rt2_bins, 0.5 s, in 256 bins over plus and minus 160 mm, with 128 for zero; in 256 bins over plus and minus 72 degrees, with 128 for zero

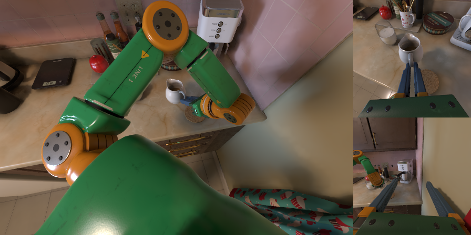R 326 -274 326, 72 69 -7, 68 -72 -13, 80. L 358 166 124, 25 70 -67, 94 -34 0, 7. Camera 107 34 511, 39 26 -88, 56 -83 0

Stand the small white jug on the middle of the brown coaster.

0 128 128 128 128 128 128 0 137 75 112 134 127 96 255
